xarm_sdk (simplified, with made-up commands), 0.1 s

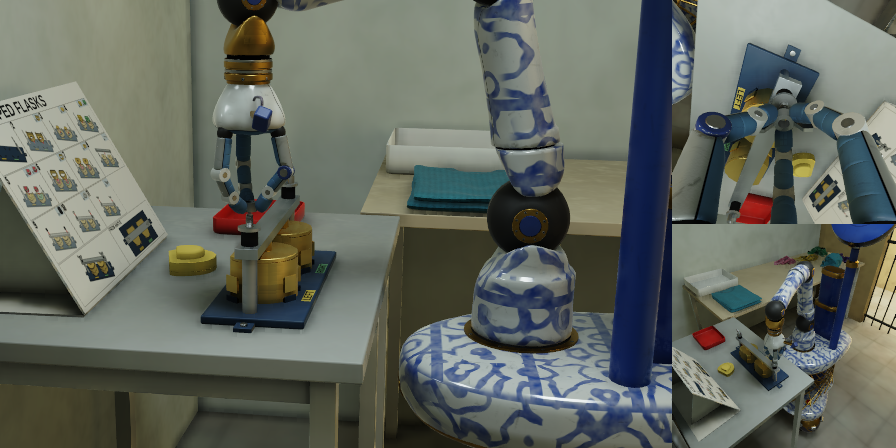R 425 131 160, 0 0 -100, 98 -18 0, 15, tips 0 -15 146, 13 7 146, -14 8 146. Base. Camera 222 1305 420, 8 -97 -24, -100 -8 2
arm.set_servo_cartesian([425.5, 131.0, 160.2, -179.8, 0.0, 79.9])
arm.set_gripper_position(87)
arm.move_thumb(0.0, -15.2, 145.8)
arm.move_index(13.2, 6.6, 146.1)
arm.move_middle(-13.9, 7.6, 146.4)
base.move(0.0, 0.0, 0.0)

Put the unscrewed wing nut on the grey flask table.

arm.set_servo_cartesian([412.2, 149.8, 182.7, -179.8, 0.0, 81.1])
arm.set_gripper_position(0)
arm.move_thumb(0.0, -10.9, 143.7)
arm.move_index(5.7, 3.4, 143.0)
arm.move_middle(-5.8, 3.6, 142.8)
base.move(0.1, -0.1, 0.0)
